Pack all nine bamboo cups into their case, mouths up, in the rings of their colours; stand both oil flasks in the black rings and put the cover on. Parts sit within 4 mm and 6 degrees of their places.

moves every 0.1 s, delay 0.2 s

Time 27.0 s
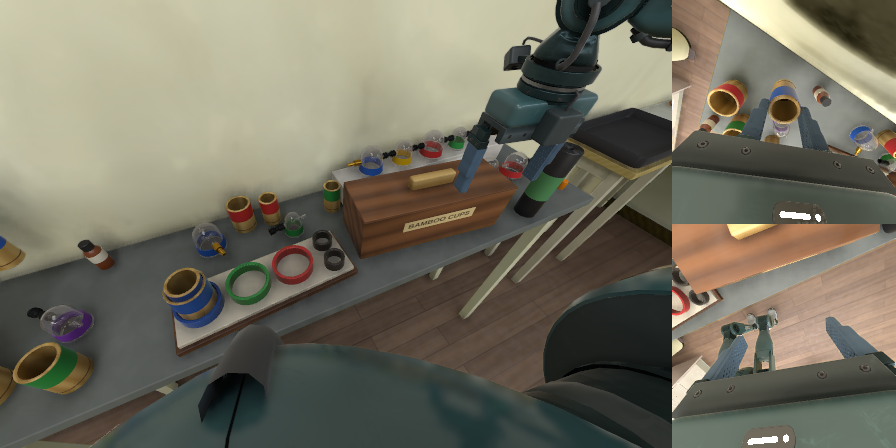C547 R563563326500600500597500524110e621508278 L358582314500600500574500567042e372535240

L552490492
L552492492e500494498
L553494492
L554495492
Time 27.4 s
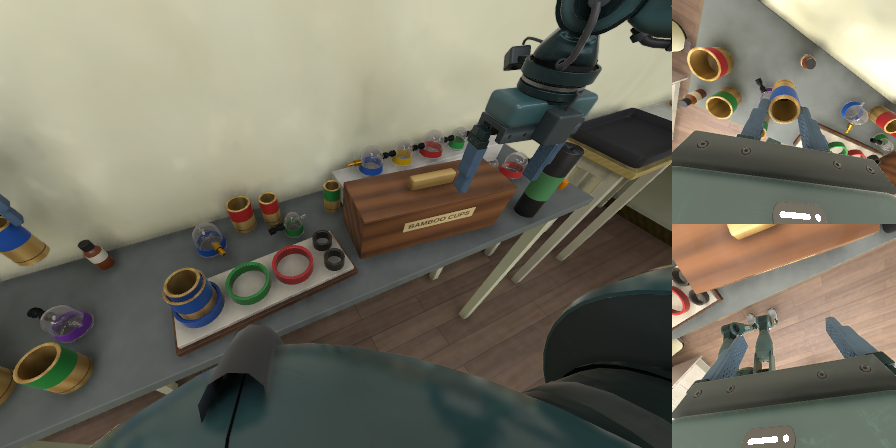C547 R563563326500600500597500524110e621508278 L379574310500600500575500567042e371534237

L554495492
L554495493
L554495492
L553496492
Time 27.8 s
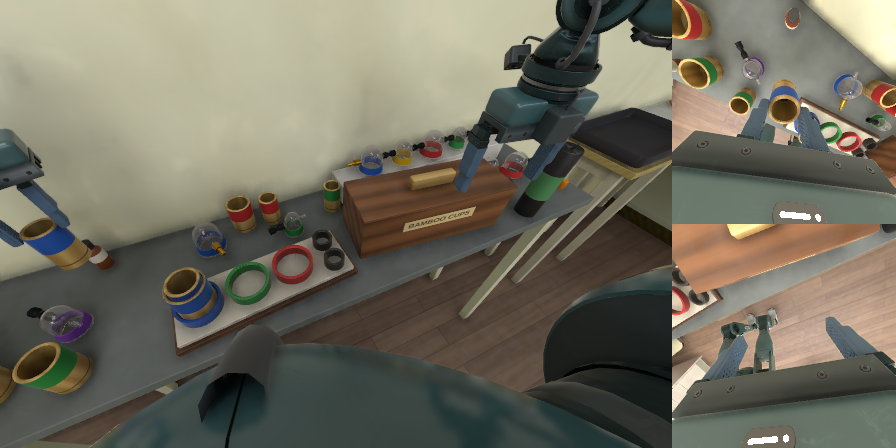C547 R563563326500600500597500524110e621508278 L401572307500600499574500567042e372532239

L553498492
L551501493e512492524
L544506494e512496523
L535509494e511498519
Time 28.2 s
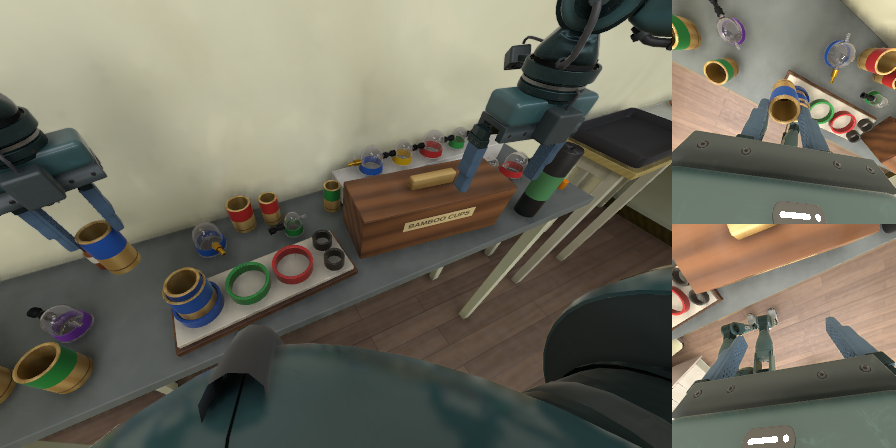C547 R563563326500600500597500524110e621508278 L424570303500600499574501567042e375530248

L522512496e507502512
L510511498
L504507499
L501502500
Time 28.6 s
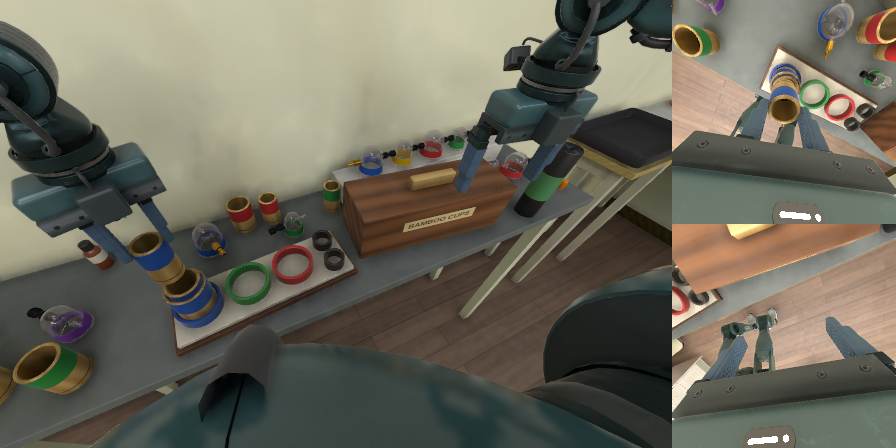C547 R563563326500600500597500524110e621508278 L439574301500600499574501567042e380529256

hold
hold
hold
L499506500
L499513500
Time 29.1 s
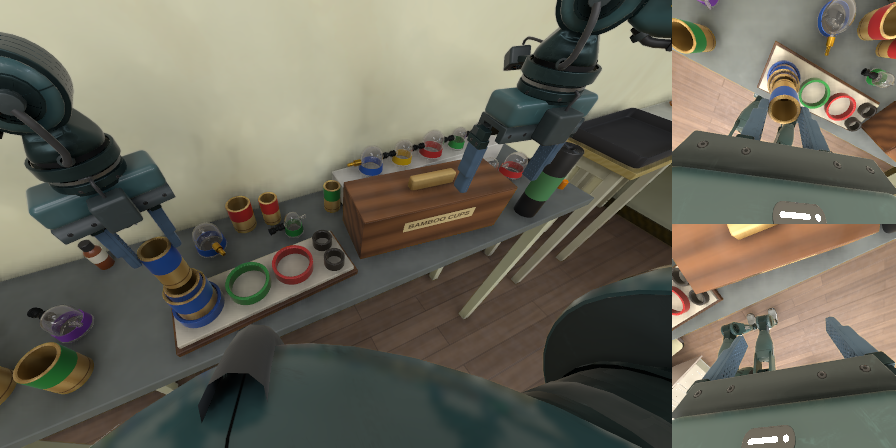C547 R563563326500600500597500524110e621509278 L440575301500600499574500567042e380530256

L500521500
L500526500
L500529500
L500530500
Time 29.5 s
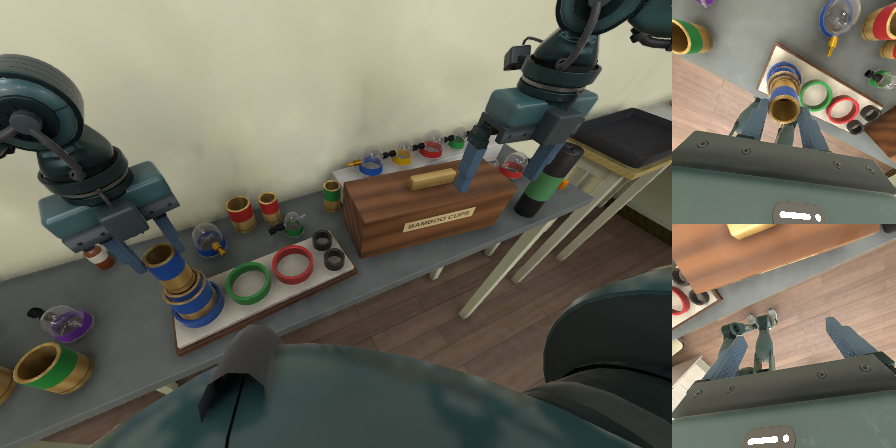C547 R563563326500600500597500524110e621509278 L440581301500600499574500567042e380532256

L500525500
L500517500
L500508500
hold
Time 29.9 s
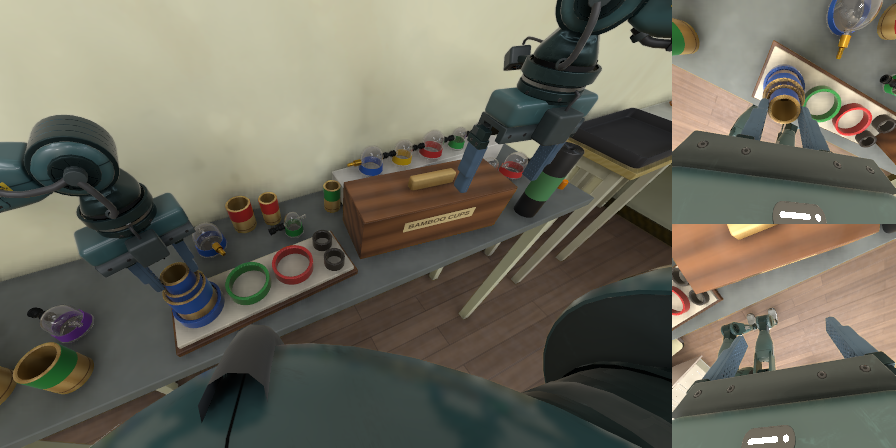C547 R563563326500600500597500524110e621509278 L440593301500600499574501567042e379538256

hold
L500500500500500501510
L500500500500500501508
hold
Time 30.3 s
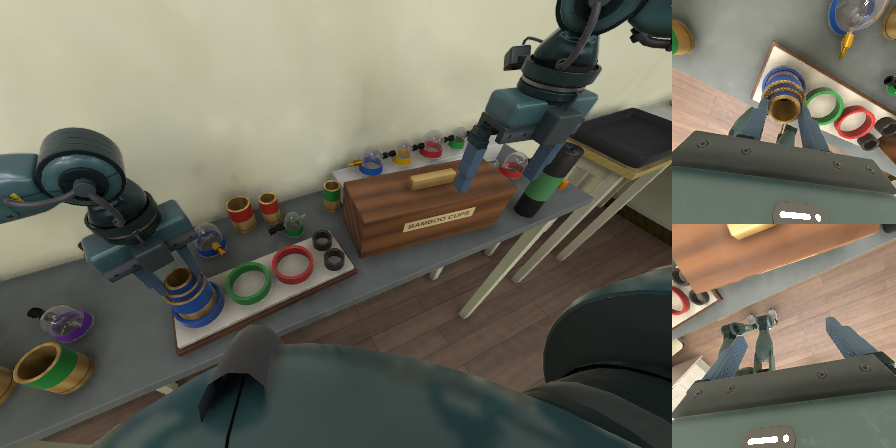C547 R563563326500600500597500524110e621509278 L440595301501600499574500567042e379539256

hold
L500499500
L500493500
L498485499
L490476495
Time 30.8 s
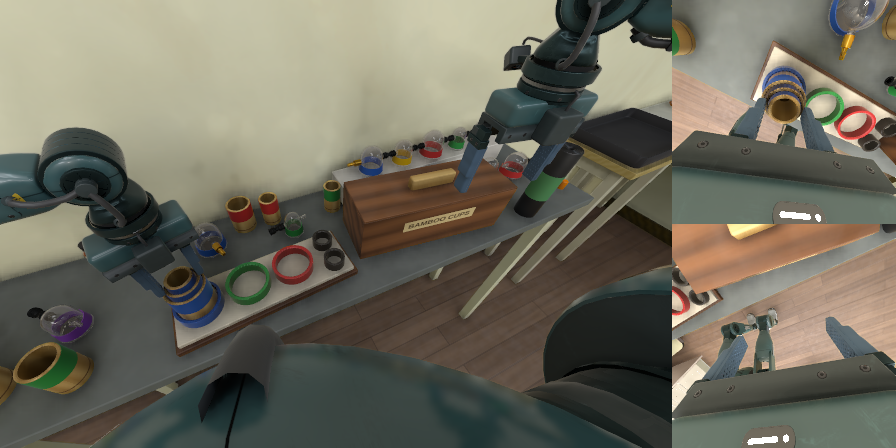C547 R563563326500600500597500524110e621509278 L440595301500600499574501567050e379539256

L479472491500500499531
L465477485
L455484479500499500500
L451491477e483497449
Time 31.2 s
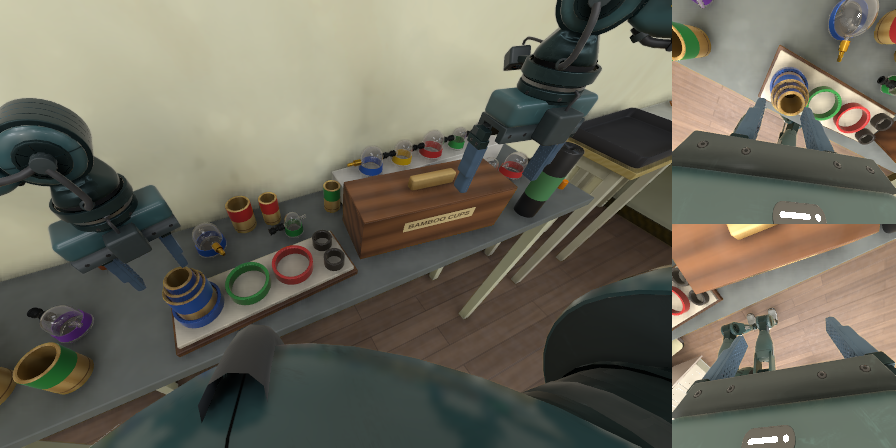C547 R563563326500600500597500524110e621509278 L435586299500600499575500567052e377535252

L450495477
L450497477
L450499477
L449499478
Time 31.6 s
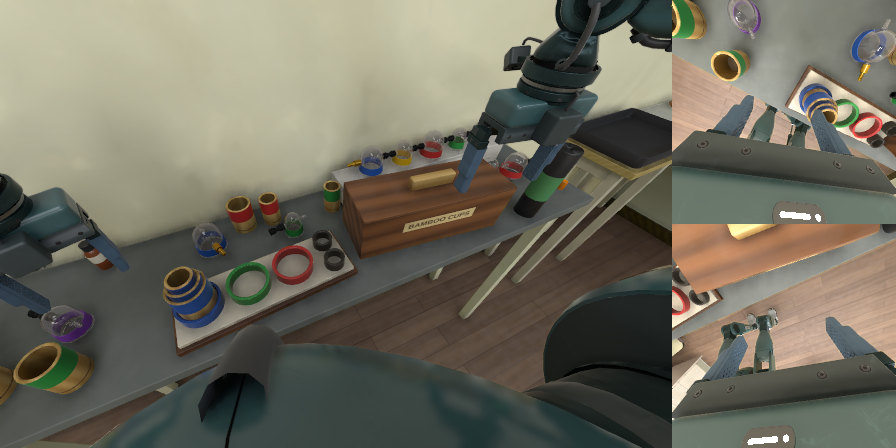C547 R563563326500600500597500524110e621509278 L415581290501600500574500567081e370535230

L450500478
L451500477
L450502477
L450505477
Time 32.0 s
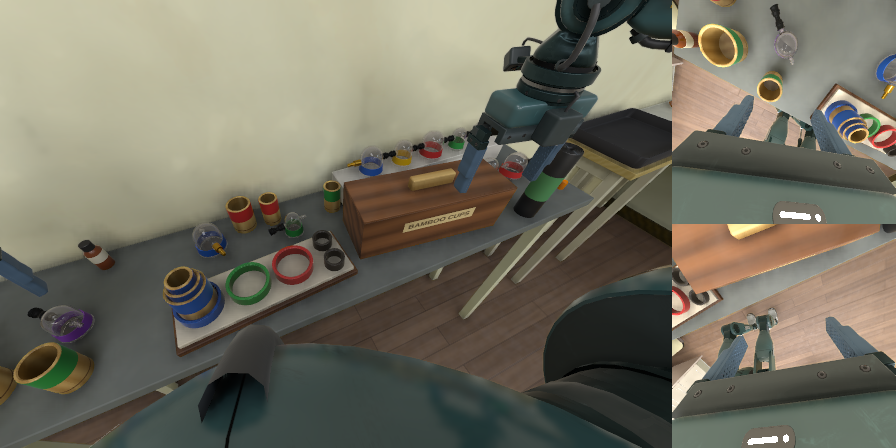C547 R563564326500600500597500524110e621509278 L394580280501600500574500567081e368537210

L452510478
L462519483
L473528488
L486534494
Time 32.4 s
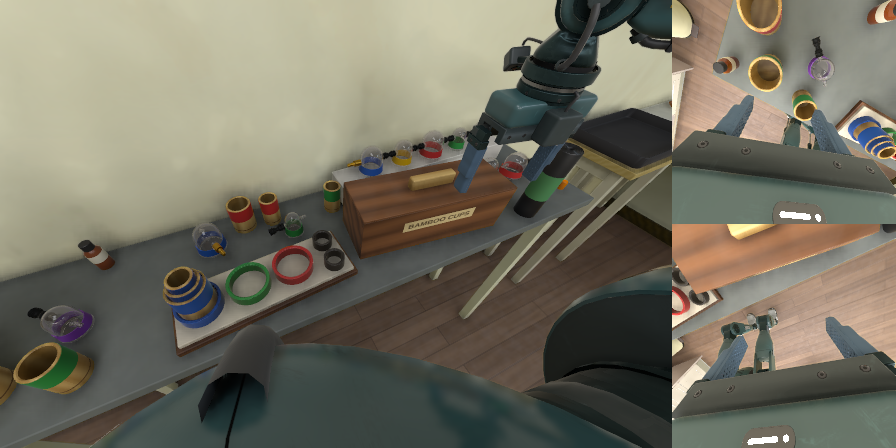C547 R563564326500600500597500524110e621509278 L373583270501600500574499567081e371538196

L495535499
L500528501
L501518501
L501509500
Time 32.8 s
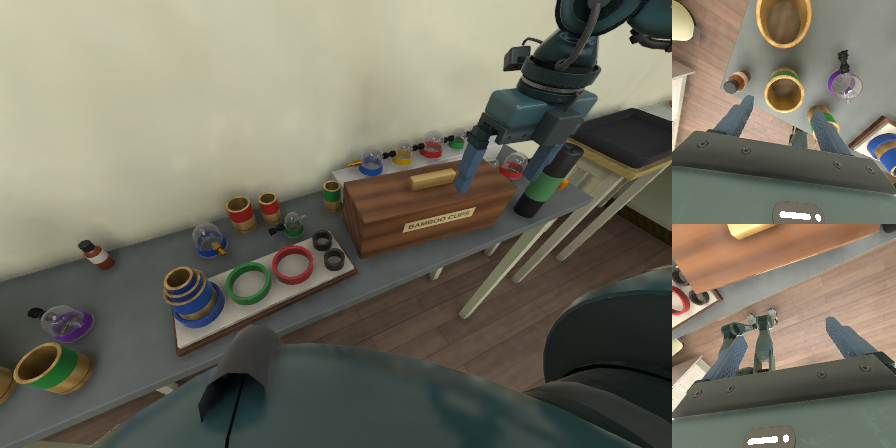C547 R563564326500600500597500524110e621509278 L365596267501600500574500567081e372538192

hold
L500500500
hold
hold
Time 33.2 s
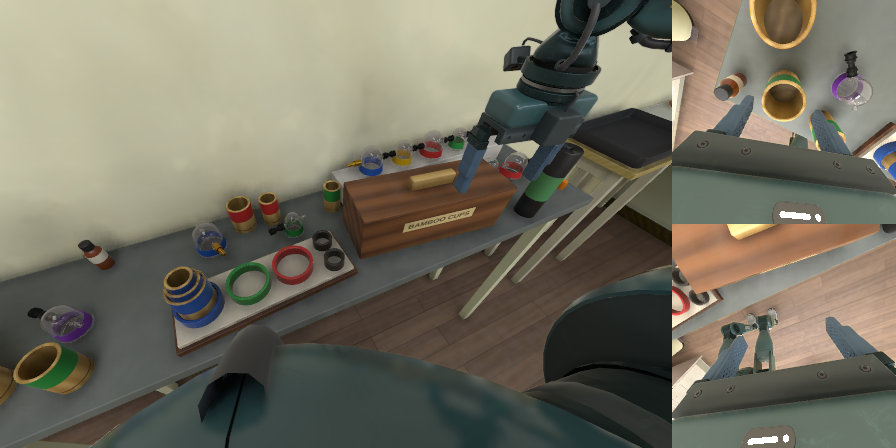C547 R563564326500600500597500524110e621509278 L365601267501600500574500567081e372538193

L500503500
L500508500
L500513500
L500516500
L500513500
L500509500
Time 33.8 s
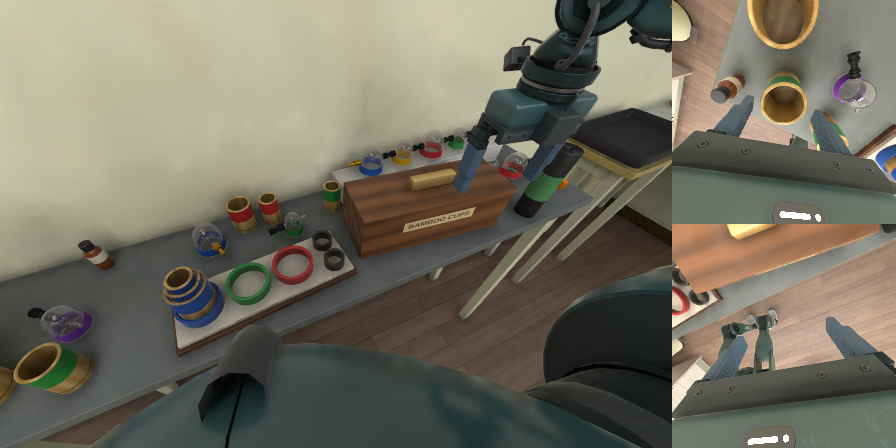C547 R563564326500600500597500524110e621509278 L365604267501600500574500567081e372538193

L500505500
hold
hold
L500499500500500500480
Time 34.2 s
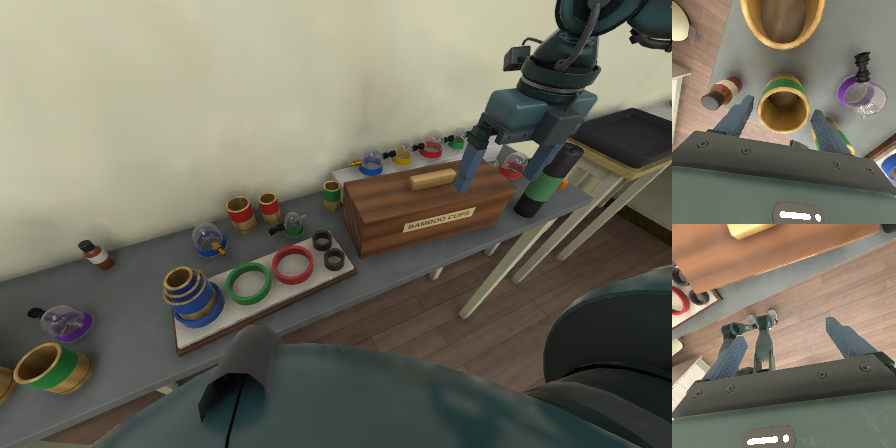C547 R563564326500600500597500524110e621509278 L365609267501600500574500567081e371538194

hold
hold
hold
L500499500
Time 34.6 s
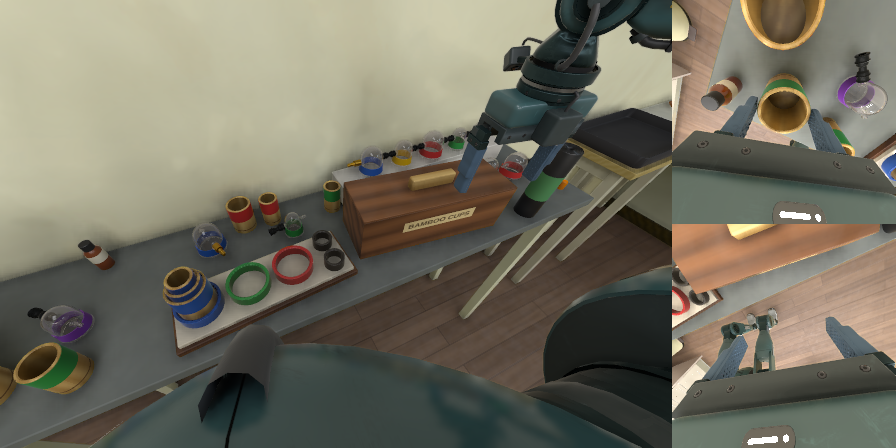C547 R563564326500600500597500524110e621509278 L365609267501600500574500567067e371538194

L500493500500500500494e501502498
L500483500e501502496
L500468500e500501495
L501456500e500499497
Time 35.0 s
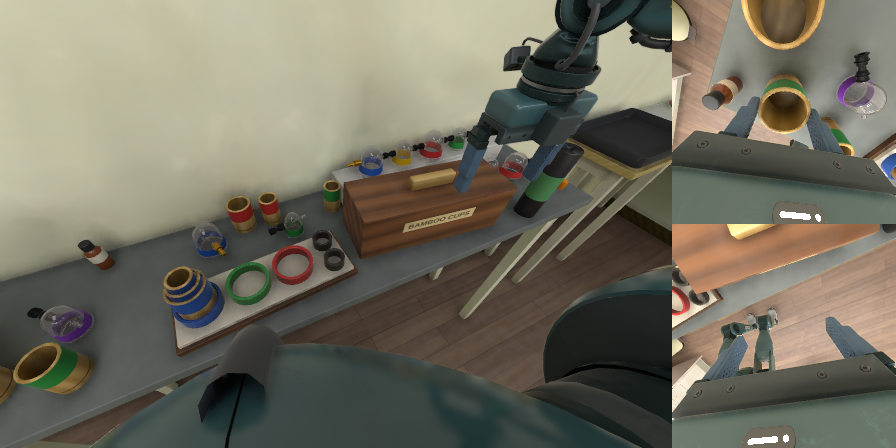C547 R563563326500600500597500524110e621508278 L365607267501600500574500567066e372538193

L507452503e499499502
L516454507500499500500
L530463514
L541474520500499500500
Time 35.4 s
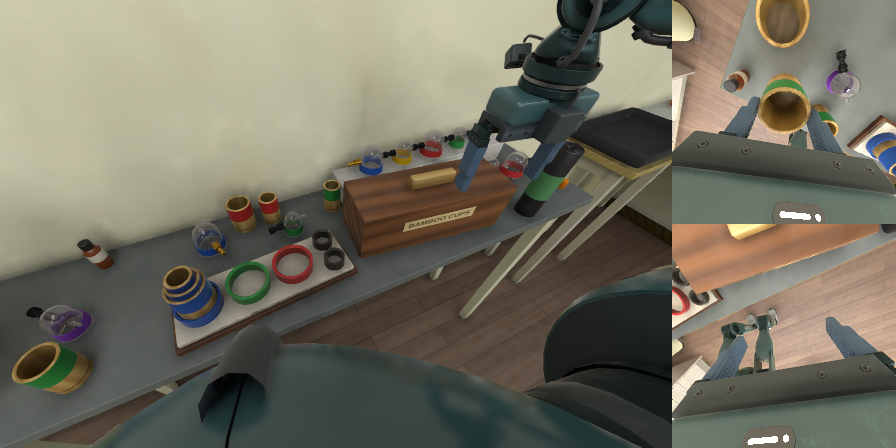C547 R563563326500600500597500524110e621508278 L366590268501600500574500567066e372538192

L547483523
L550488524500498499500e495495535
L551492524e496492539
Re499498500 L552495524e498491543
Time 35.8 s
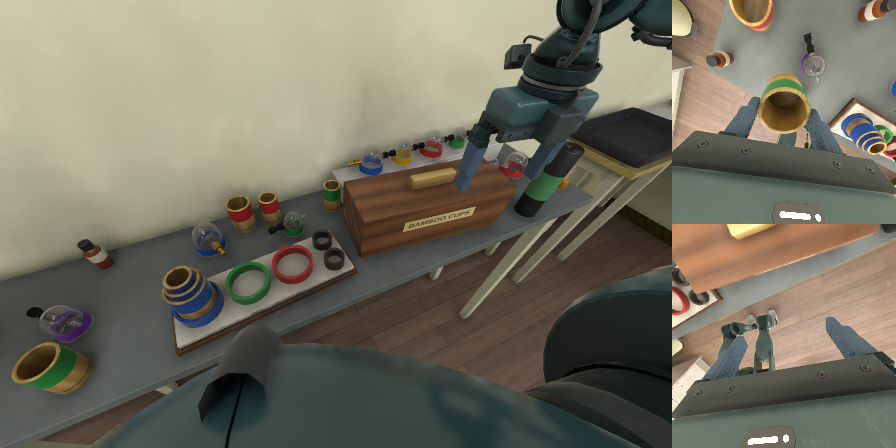C547 R563563326500600500597500524110e621508278 L382578275500600500573500568066e369537202

L551496524500499500500
L551495524500498500500
L551495524500498499500
L552495524500498499500
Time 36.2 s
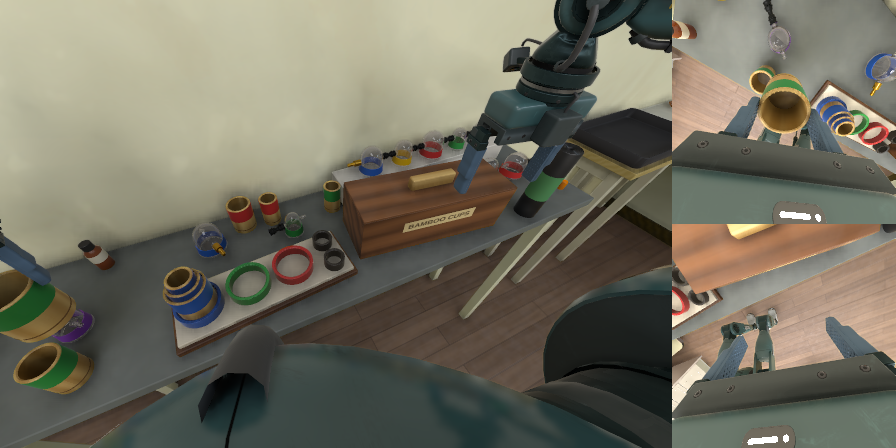C547 R563564326500600500597500524110e621508278 L404575285500600499572501570066e368534221

L551495525e517491553
L551496525501499500500e521487550
L552497524501499500500e526489550
L552498524500498499500e529494548
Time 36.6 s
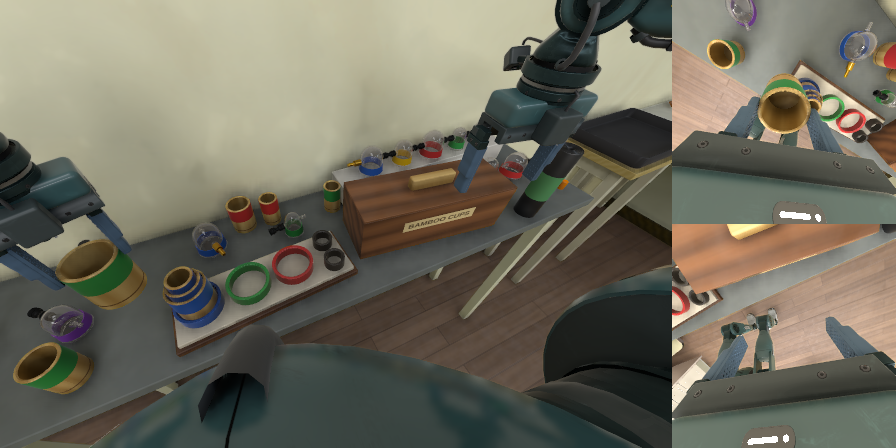C547 R563563326500600500597500524110e621508277 L426573295500600499570501572066e374531243

L551502524e532497545
L548508523500499500500e534499541
L538519518e528505531
L526531512501499500500e519511520
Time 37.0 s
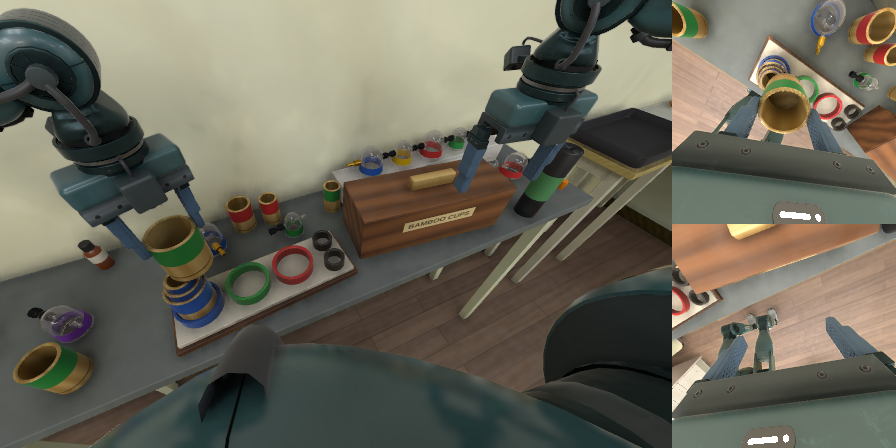C547 R563563326500600500597500524110e621508277 L448573306500600499568501573066e386528264

L512538506
L503538502
L500529500500500499500
L500518500
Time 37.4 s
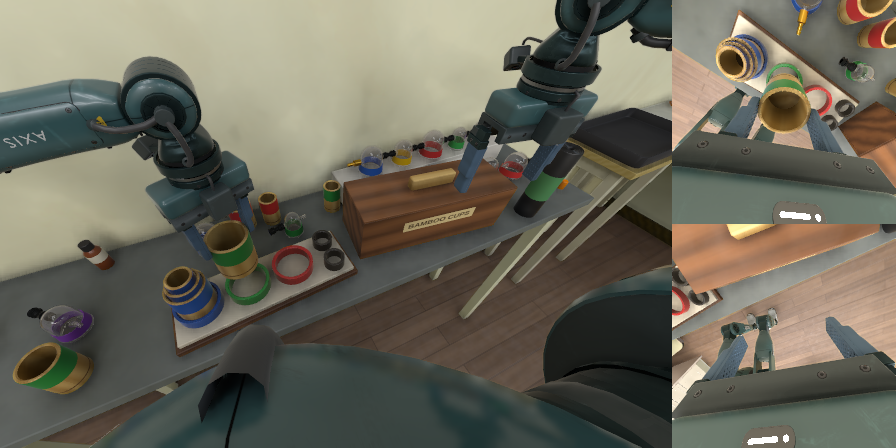C547 R563563326500600500597500524110e621508277 L460585311499600499567501574066e395532274

L500509500
hold
hold
hold
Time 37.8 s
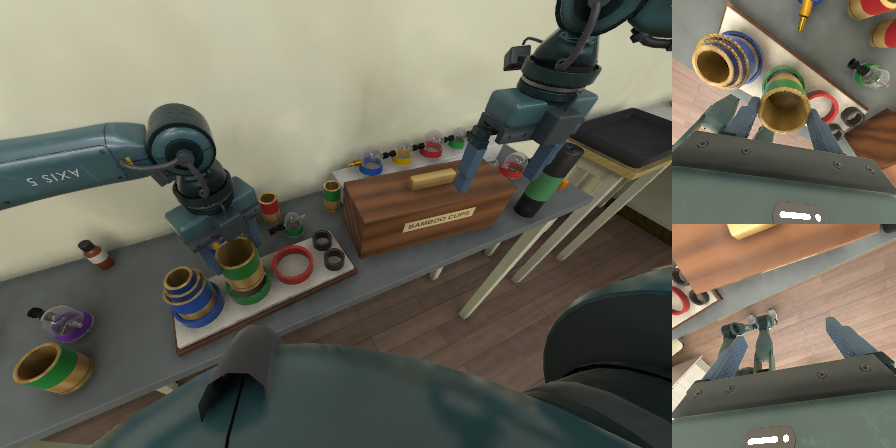C547 R563563326500600500597500524110e621508277 L460594311500600499567500574066e395537274

hold
L499504500
L499509499500500501500
L499514499
L500516500
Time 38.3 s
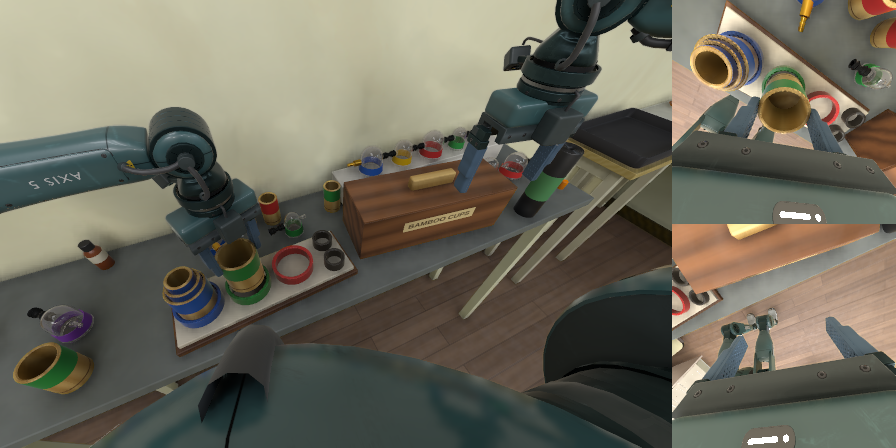C547 R563563326500600500597500524110e621508277 L460595311500600499567500574066e395537274

L500514501
L500510500
L500506500
hold
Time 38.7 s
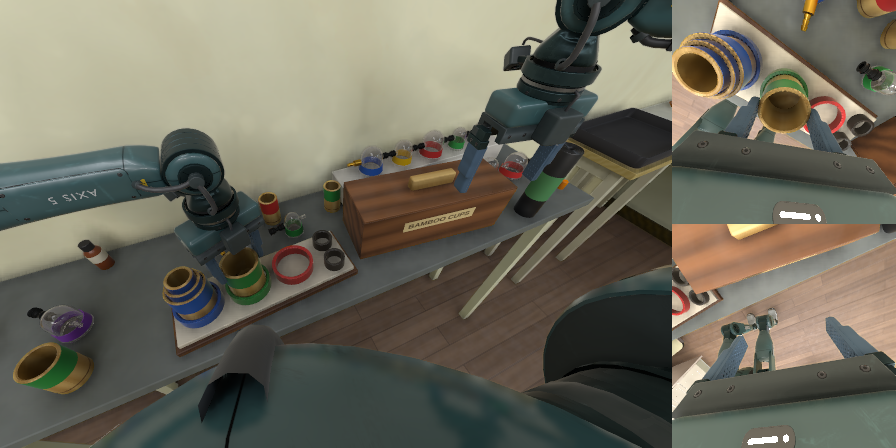C547 R563563326500600500597500524110e621508277 L460601311499600499567501574066e395540275

hold
L500500500500500500510
L500500500500500500508
hold
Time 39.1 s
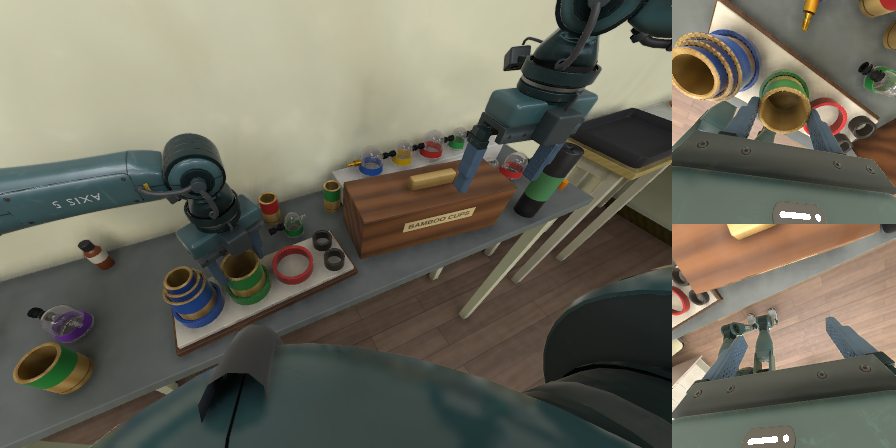C547 R563563326500600500597500524110e621508277 L460602311499600499567501574066e395541275

hold
L500499500
L500492500
L500483500
L500470500
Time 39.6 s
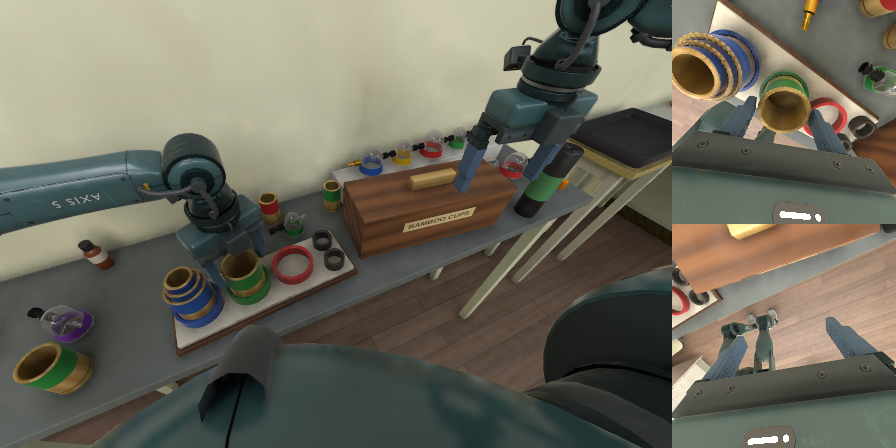C547 R563563326500600500597500524110e621508277 L460602311499600499567501574074e395541275

L498460499500500500507
L486461496
L472468493
L458479490
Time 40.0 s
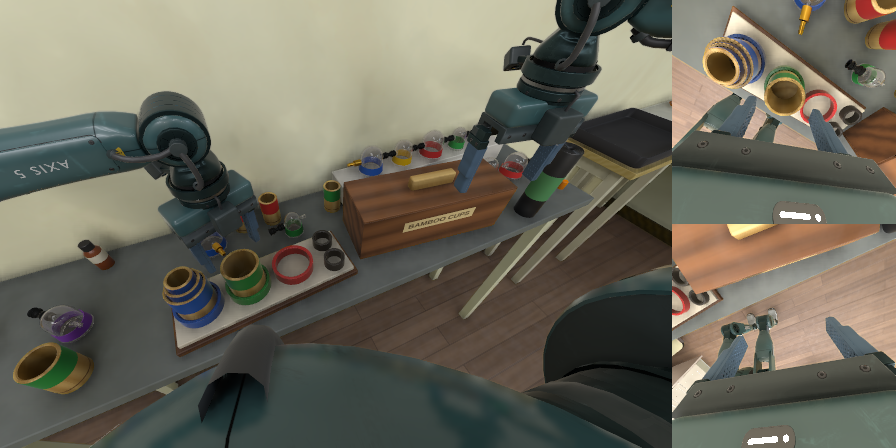C547 R563563326500600500597500524110e621508277 L459588311500600499567501574079e394535274

L450488487
L447494486
L447497486e473500457
L447499486e477500457
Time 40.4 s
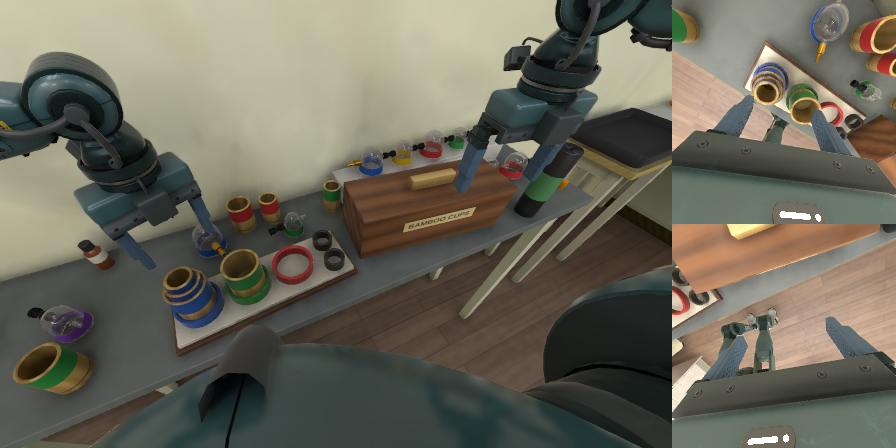C547 R563563326500600500597500524110e621508277 L441580307500600500567500574081e384532262

L446500486
L446500486
L446500486
L446500487
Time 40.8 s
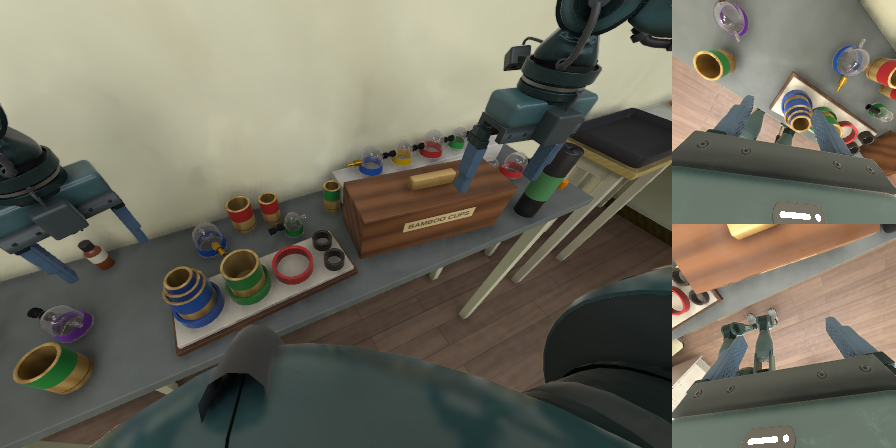C547 R563563326500600500597500524110e621508277 L418580300500600499567500574081e373533243

L447501486
L447501486
L447500486
L447500486
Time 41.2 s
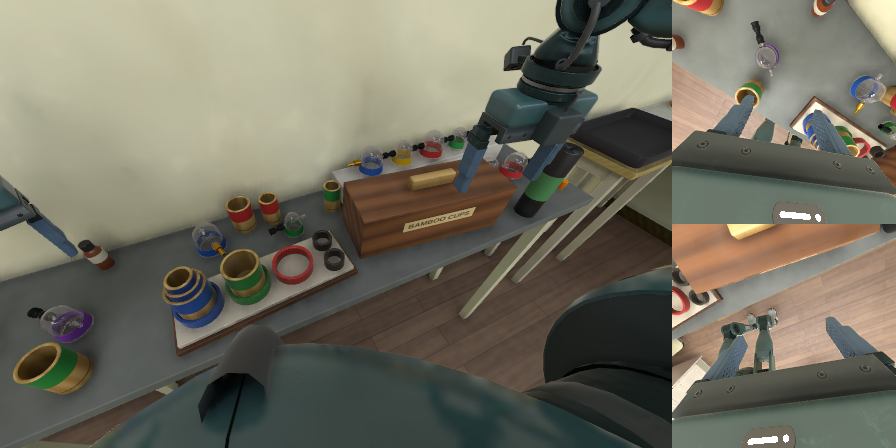C547 R563563326500600500597500524110e621508277 L395580295500600499567500574081e369535227

L447500486
L446501486
L447503486
L447506486
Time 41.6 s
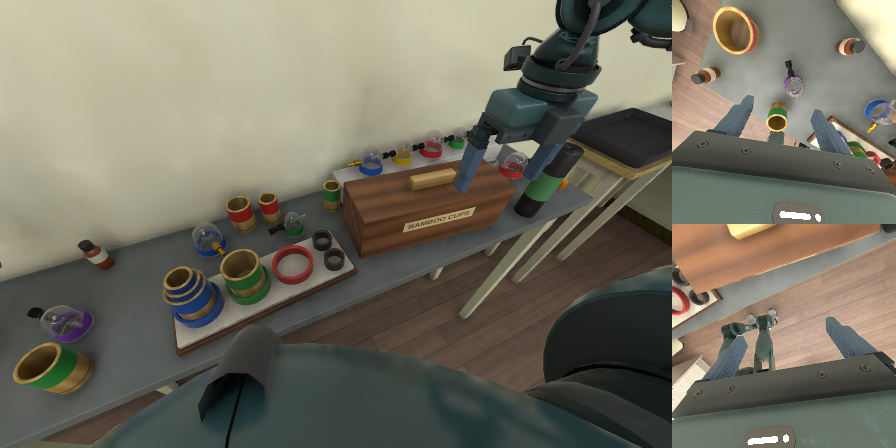C547 R563563326500600500597500524110e621508277 L372580289501600500567500574081e368536215

L449510487
L459520490
L470529493500499500500
L484535497
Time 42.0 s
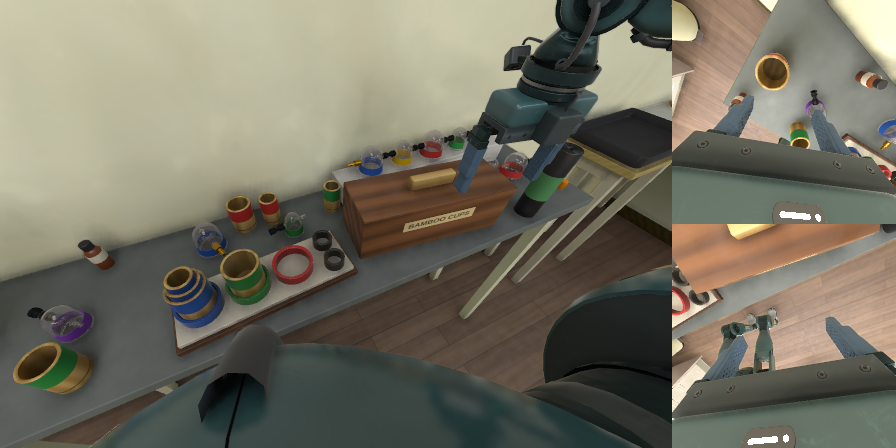C547 R563563326500600500597500524110e621508277 L350583283501600500567500574081e368537211

L495536500
L500528501
L501518500
L501509500
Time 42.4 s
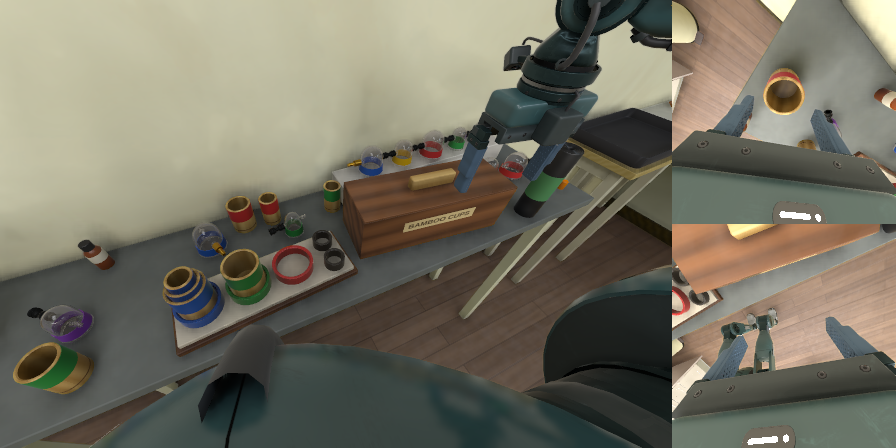C547 R563563326500600500597500524110e621508277 L344598282501600500566500575081e368539211

hold
hold
hold
hold
L499503500
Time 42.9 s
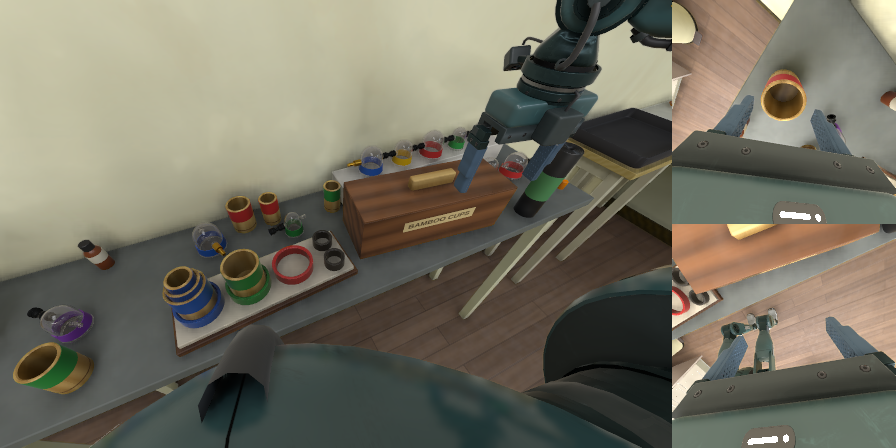C547 R563563326500600500597500524110e621508277 L344601282501600500566500575081e368540211

L499508500
L500513500
L500515500e499499501
L500514500e499499502
L500509500e499499502
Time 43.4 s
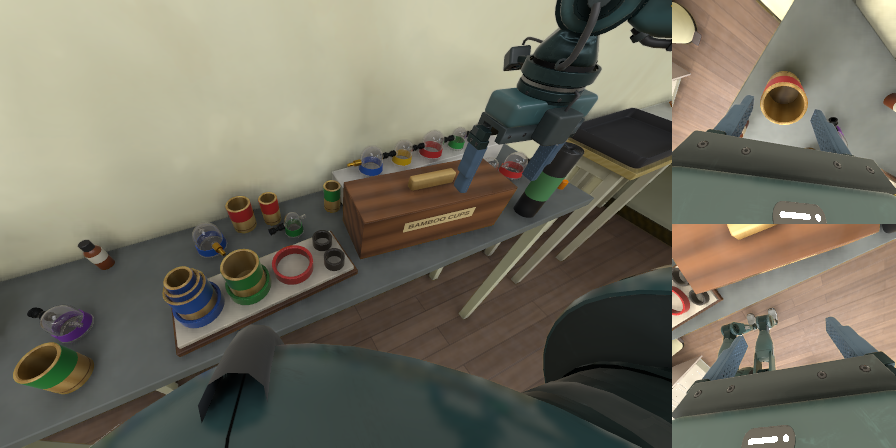C547 R563563326500600500597500524110e621508277 L344604282501600500566500575081e368540211

hold
L500501500
hold
L500500500500501500480
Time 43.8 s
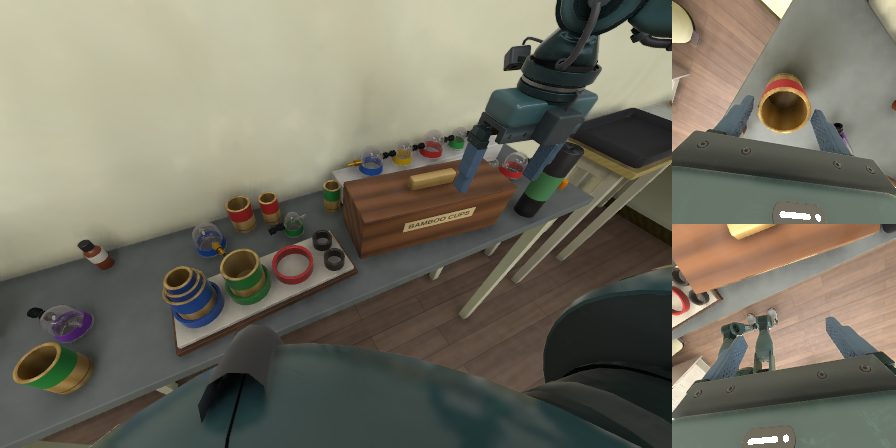C547 R563563326500600500597500524110e621508277 L344608282501600500566500575081e368540212

hold
L500500500500500500500
hold
hold
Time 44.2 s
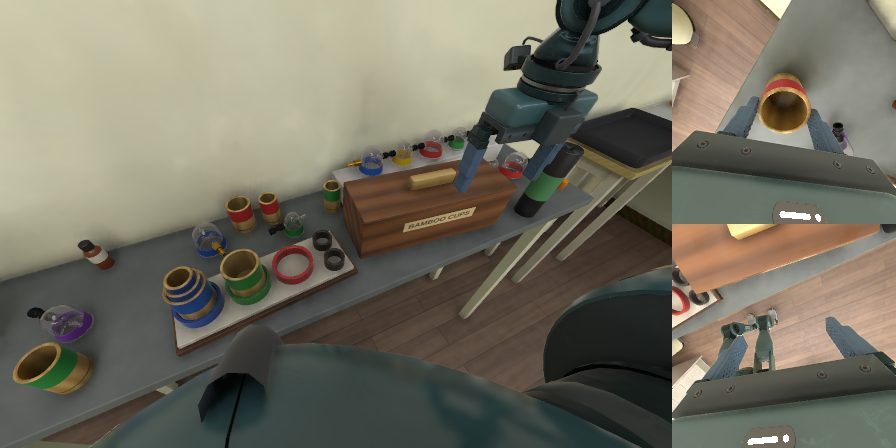C547 R563563326500600500597500524110e621508277 L344608282501600500567500574066e368540212

hold
L500496500500500500494
L500489500
L500477500
L501465500
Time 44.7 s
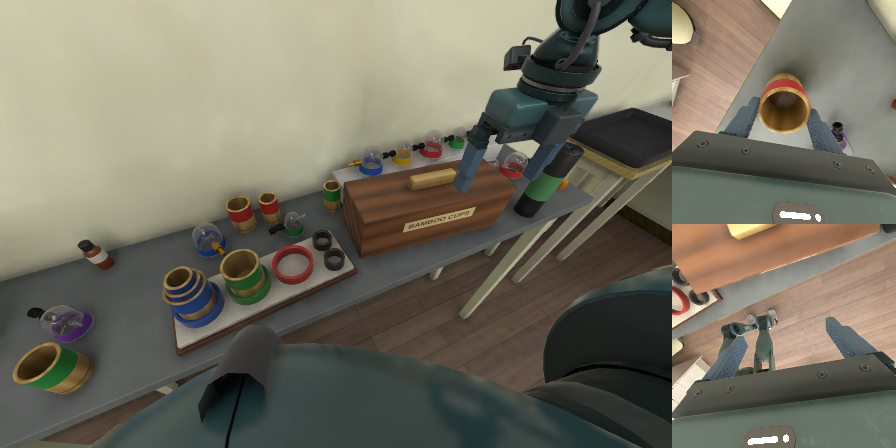C547 R563563326500600500597500524110e621508277 L344607282501600500567500575066e368540211

L502455500
L505451501
L516455504
L531465509
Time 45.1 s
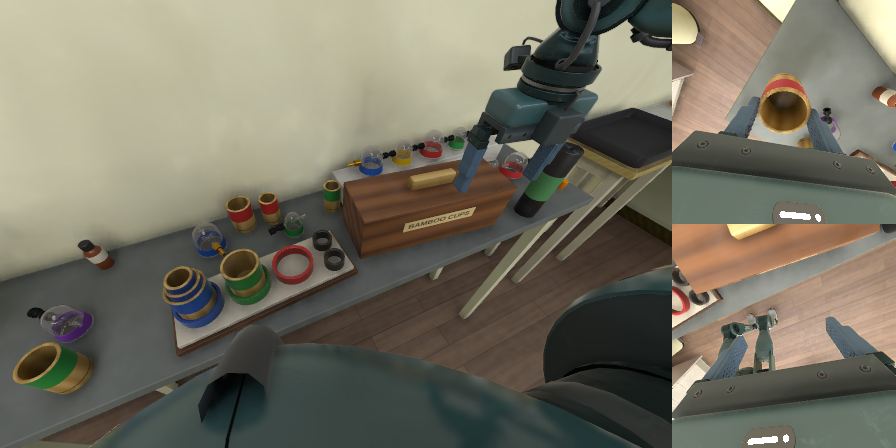C547 R563563326500600500597500524110e621508277 L345591282500600500567500575066e368538210

L542475513
L548483515
L551490516
L552494516
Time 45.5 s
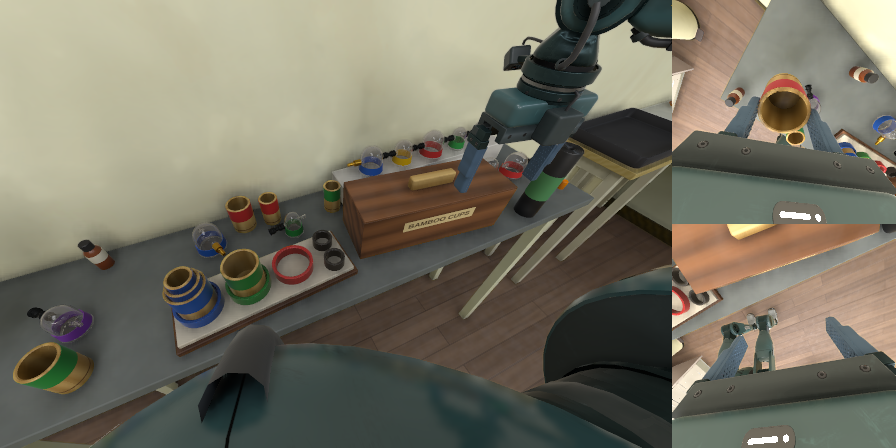C547 R563563326500600500597500524110e621508277 L358577286500600500567500575066e368536212

L552496516e501494519
L552498516
L552497516
L551498515
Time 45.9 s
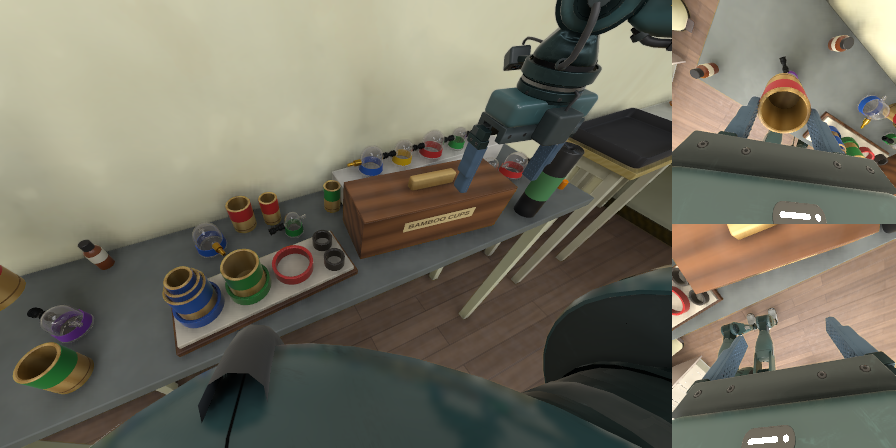C547 R563563326500600500597500524110e621508277 L381575292500600499567500575066e368535219

L552497516
L552497516
L552498516e510492536
L551498515
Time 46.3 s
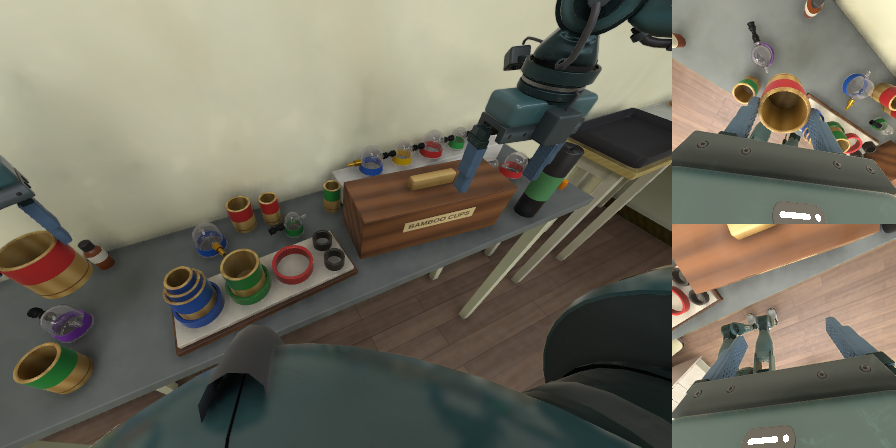C547 R563563326500600500597500524110e621508277 L403574299500600499567500575066e370533231

L551497516
L552497516
L552497516
L552497515e526492539
